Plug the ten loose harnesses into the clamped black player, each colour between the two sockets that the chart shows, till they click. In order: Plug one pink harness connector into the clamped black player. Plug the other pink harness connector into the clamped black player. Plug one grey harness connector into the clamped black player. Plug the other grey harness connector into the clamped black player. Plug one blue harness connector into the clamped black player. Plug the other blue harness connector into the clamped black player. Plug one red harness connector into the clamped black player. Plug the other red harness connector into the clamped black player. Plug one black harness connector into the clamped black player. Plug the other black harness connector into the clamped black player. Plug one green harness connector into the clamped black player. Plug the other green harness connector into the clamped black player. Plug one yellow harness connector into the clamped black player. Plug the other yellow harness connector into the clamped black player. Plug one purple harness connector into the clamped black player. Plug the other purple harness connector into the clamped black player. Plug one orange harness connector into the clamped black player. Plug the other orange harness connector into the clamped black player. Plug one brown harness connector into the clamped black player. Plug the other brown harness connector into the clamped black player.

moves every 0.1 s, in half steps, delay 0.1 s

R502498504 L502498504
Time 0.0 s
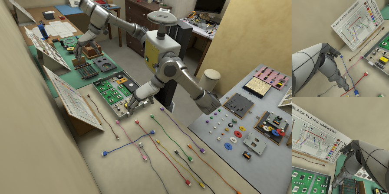C548 R423615427500600500411500455104t509490633i525612635m507613635r489613631e426584521 L503632353500600500589500545104t509510633i525388635m506387635r489387631e595635365

R500496503 L500496503
R500490503e501494496 L501488501e500490500
R503480503e501484496 L501480501e500482500
R503470503e500474497 L502472504e500474500
R502464504e498468496 L502464504e500466500
R500458503e500460497 L502456504e500458500
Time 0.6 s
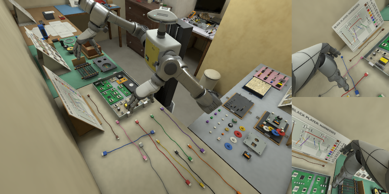C548 R423611427500600500411500455104t509490633i525612635m507613635r489613631e426581521 L503628353500600500589500545104t509510633i525388635m506387635r489387631e595632365

R500450503e501456496 L500448503e500450500
R502442504e504452496 L500442503e499444499
R502446504e504454496 L502444504e499448499
R502452504e501458496 L502452504e500456500
R500454503e501458496 L501454501e500456500
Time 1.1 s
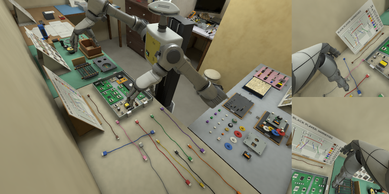C548 R423597427500600500411500455104t509490633i525612635m507613635r489613631e426566521 L503614354500600500589500545104t509510633i525388635m506387635r489387631e595617365

R500456503e501460496 L501456501e500456500
R502460504e501464496 L502458504e500460500
R502462504e500466494 L502460504e500462500
R502458504e501462496 L502456504e500458500
R502460504e500462494 L502460504e500462500
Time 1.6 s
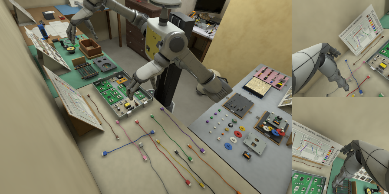C548 R423587427500600500411500455104t509490633i525612635m507613635r489613631e426558521 L503604353500600500589500545104t509510633i525388635m506387635r489387631e595608365

R502458504e500462494 L502458504e500460500
R501454501e501460496 L500454503e500456500
R500454503e501458496 L500454503e500456500
R502456504e501458496 L502454504e500456500
R502458504e501460496 L502456504e500458500
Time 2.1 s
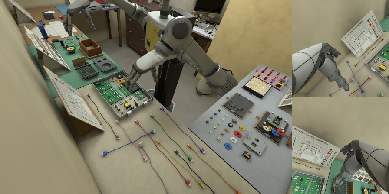C548 R423576427500600500411500455104t509490633i525612635m507613635r489613631e426546521 L503593353500600500589500545104t509510633i525388635m506387635r489387631e595597365

R502460504e500462494 L502458504e500460500
R500454503e501460496 L501454501e500456500
R500456503e501460496 L501456501e500456500
R502458504e501462496 L502458504e500458500
R502458504e500464494 L502458504e500460500
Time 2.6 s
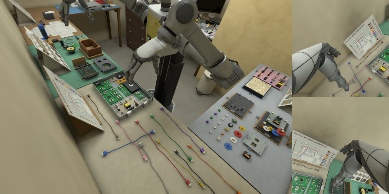C548 R423565427500600500411500455104t509490633i525612635m507613635r489613631e426535521 L503582353500600500589500545104t509510633i525388635m506387635r489387631e595585365

R502458504e500462494 L502458504e500460500
R502456504e501458496 L502454504e500456500
R502456504e501460496 L502456504e500456500
R502456504e501462496 L502456504e500458500
R502460504e500464494 L502458504e500460500
